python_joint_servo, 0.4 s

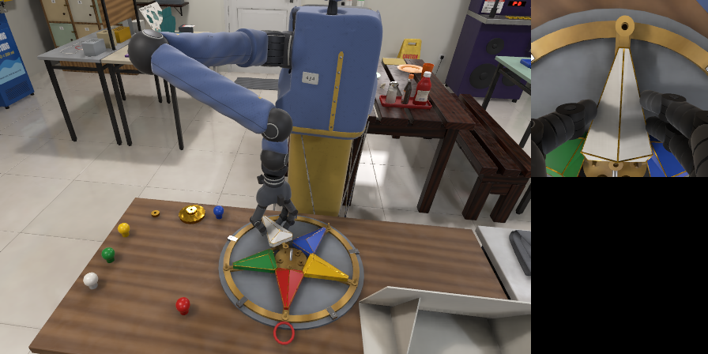R joints 103 28 -112 113 -71 5 41, 677 -78 65, -1 1 -100, -67 74 1, 46, tips 0 -35 177, 15 29 179, -15 39 179. Torso joints 636. Base. Camera 1482 83 830, -80 -19 -57, -24 97 1
arm.servo_j([1.795, 0.494, -1.957, 1.970, -1.234, 0.082, 0.717])
arm.gripper.move(0.046)
arm.move_thumb(0.000, -0.035, 0.177)
arm.move_index(0.015, 0.029, 0.179)
arm.move_middle(-0.015, 0.039, 0.179)
torso.move(0.636)
base.move(0.000, 0.000, 0.000)

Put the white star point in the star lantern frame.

arm.servo_j([1.783, 0.494, -1.961, 1.967, -1.229, 0.070, 0.714])
arm.gripper.move(0.031)
arm.move_thumb(0.000, -0.019, 0.173)
arm.move_index(0.015, 0.018, 0.176)
arm.move_middle(-0.015, 0.027, 0.177)
